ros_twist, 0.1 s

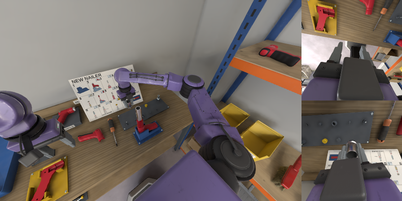R 562 -176 133, 1 0 -100, -8 100 0, 32. L 399 142 252, 2 1 -100, -6 -100 -1, 56. Base. Head -34 46. Camera 117 -46 621, 57 -39 -72, -57 -82 0

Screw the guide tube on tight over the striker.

right_twist: {linear: {x: -0.068, y: 0.007, z: 0.181}, angular: {x: -0.01, y: 0.05, z: 0.68}}
right_gripper: {position: 0.000}
left_twist: {linear: {x: 0.000, y: 0.000, z: 0.000}, angular: {x: 0.00, y: 0.00, z: 0.00}}
left_gripper: {position: 0.056}
cmd_vel: {linear: {x: 0.000, y: 0.000}, angular: {z: 0.00}}
head: {pan: 0.00, tilt: 0.00}
